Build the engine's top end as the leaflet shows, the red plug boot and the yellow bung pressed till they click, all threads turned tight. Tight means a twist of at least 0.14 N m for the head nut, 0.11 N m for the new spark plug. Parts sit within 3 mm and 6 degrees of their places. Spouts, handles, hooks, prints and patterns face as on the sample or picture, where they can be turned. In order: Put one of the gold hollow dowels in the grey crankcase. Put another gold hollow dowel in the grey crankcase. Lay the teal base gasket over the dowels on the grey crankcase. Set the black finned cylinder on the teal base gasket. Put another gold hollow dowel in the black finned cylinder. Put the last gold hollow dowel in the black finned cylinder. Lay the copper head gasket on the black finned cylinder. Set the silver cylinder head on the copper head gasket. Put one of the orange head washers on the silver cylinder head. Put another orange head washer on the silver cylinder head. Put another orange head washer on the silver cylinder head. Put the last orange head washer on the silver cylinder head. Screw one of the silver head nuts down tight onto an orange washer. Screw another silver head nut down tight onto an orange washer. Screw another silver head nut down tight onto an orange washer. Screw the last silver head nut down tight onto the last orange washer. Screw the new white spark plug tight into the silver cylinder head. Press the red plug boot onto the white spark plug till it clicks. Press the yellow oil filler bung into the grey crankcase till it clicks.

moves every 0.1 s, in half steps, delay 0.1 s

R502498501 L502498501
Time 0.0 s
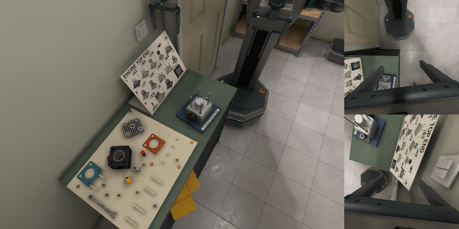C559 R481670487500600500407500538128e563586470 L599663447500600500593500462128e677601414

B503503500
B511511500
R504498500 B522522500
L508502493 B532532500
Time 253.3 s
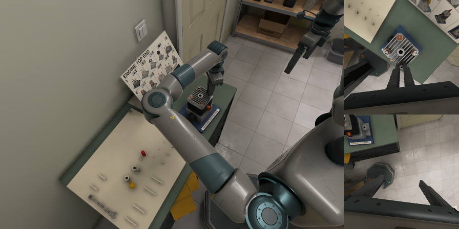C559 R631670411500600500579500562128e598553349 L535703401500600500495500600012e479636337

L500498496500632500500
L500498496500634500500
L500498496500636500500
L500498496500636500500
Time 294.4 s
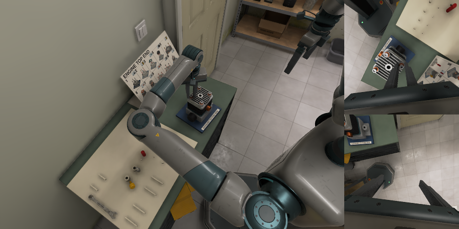C559 R631669411500600500579500562128e598553349 L511704398500600500402500478021e467648326

L502498496500366500500
L502498496500366500500
L502498496500368500500
L501498498500368500500
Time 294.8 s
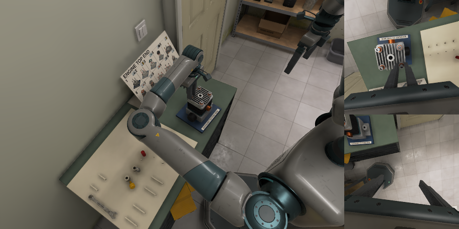C559 R631670411500600500579500562128e598553349 L511704397500600500457500410021e467648326

L501498498500368500500
L501498498500366500500
L501498498500366500500
L501498498500368500500e500496500
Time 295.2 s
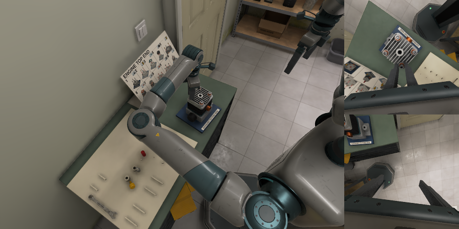C559 R631670411500600500579500562128e598553349 L511703397500600500526500403021e467648326

Re497504503 L501498498500368500500
L501498498502368501500
L501498498502366501500
L501496498502368501500
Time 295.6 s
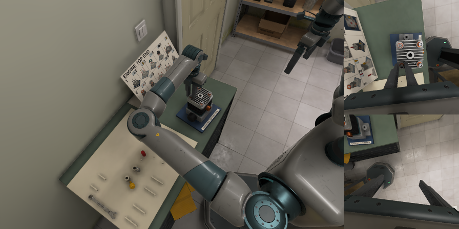C559 R631670411500600500579500562128e599553349 L511704398500600500592500461021e467647326

L501498498500368500500
L502498496500368500500
L502498496500366500500
L501498498500366500500e500496500
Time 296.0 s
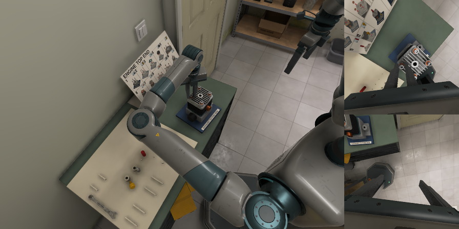C559 R631669411500600500579500562128e598553349 L511703397500600500596500530021e467647326

Re496502505 L501498498500368500500
L501498498500368500500
L501500498500370500500
L501498498500382500500
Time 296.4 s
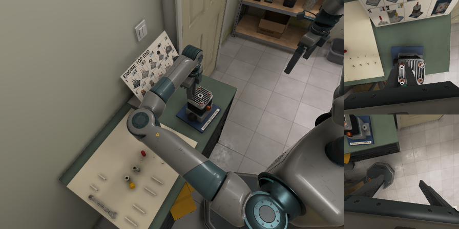C559 R631670411500600500579500562128e598553349 L511704397500600500545500589021e467647326

L501498498500402500500
L502498496500438500500
hold
hold
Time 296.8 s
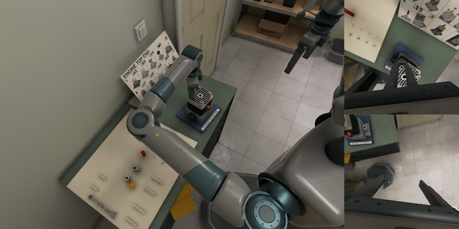C559 R631670411500600500579500562128e598553349 L511703397500600500492500600021e467647326

hold
hold
L501498498500516500479
L501498498500536500500
L501498498500572500500
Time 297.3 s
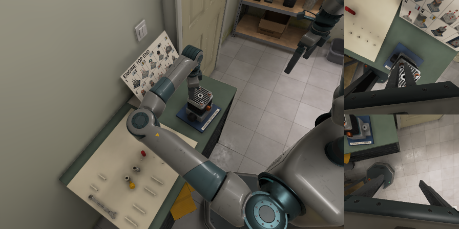C559 R631670411500600500579500562128e598553349 L511703398500600500496500600012e467647326

L501498498500602500500
L501498498500624500500
L501498498500630500500
L502498496500632500500
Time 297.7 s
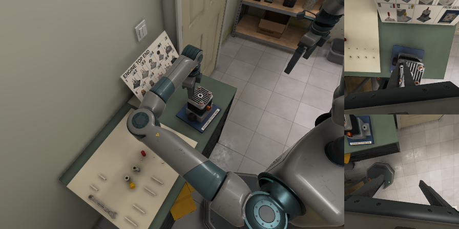C559 R631670411500600500579500562128e598553349 L511703398500600500545500589012e467647326

L502498496500632500500
L502498496500634500500
L502498496500634500500
L502498496500634500500
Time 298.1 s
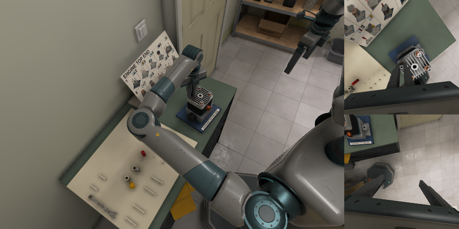C559 R631670411500600500579500562128e598553349 L511704398500600500598500520012e467647326

L502498496500632500500
L502498496500632500500
L502498496500632500500
L501498498500634500500
